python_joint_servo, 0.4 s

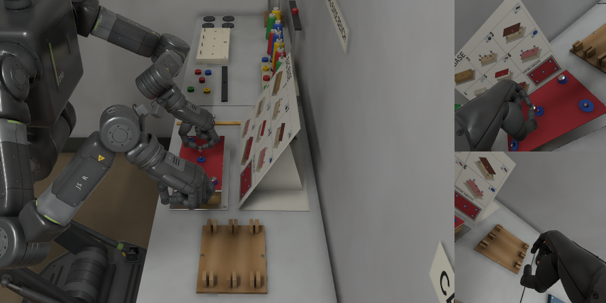R joints 16 47 11 125 48 -99 18, 407 -372 193, 0 0 -100, 100 0 0, 15, tips 18 26 107, 17 68 108, 6 43 74, -10 40 66, -21 39 60. L joints 60 12 -79 112 24 -103 84, 404 -39 94, 0 0 -100, -100 -1 0, 3, tips 17 -33 107, 18 -58 109, 7 -45 63, -10 -43 56, -22 -42 51. Torso joints 313. Base. Camera 525 -1117 862, -4 81 -58, 100 3 -2
right.servo_j([0.281, 0.822, 0.197, 2.183, 0.846, -1.735, 0.318])
right.gripper.move(0.015)
right.move_thumb(0.018, 0.026, 0.107)
right.move_index(0.017, 0.068, 0.108)
right.move_middle(0.006, 0.043, 0.074)
right.move_ring(-0.010, 0.040, 0.066)
right.move_little(-0.021, 0.039, 0.060)
left.servo_j([1.048, 0.217, -1.382, 1.952, 0.417, -1.793, 1.474])
left.gripper.move(0.003)
left.move_thumb(0.017, -0.033, 0.107)
left.move_index(0.018, -0.058, 0.109)
left.move_middle(0.007, -0.045, 0.063)
left.move_ring(-0.010, -0.043, 0.056)
left.move_little(-0.022, -0.042, 0.051)
torso.move(0.313)
base.move(0.000, 0.000, 0.000)

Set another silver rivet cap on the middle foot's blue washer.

right.move_middle(0.006, 0.044, 0.074)
right.move_little(-0.021, 0.040, 0.059)
left.servo_j([1.014, 0.232, -1.410, 1.929, 0.377, -1.745, 1.477])
left.gripper.move(0.000)
left.move_thumb(0.017, -0.039, 0.103)
left.move_index(0.019, -0.051, 0.104)
left.move_ring(-0.011, -0.043, 0.056)
left.move_little(-0.021, -0.042, 0.051)
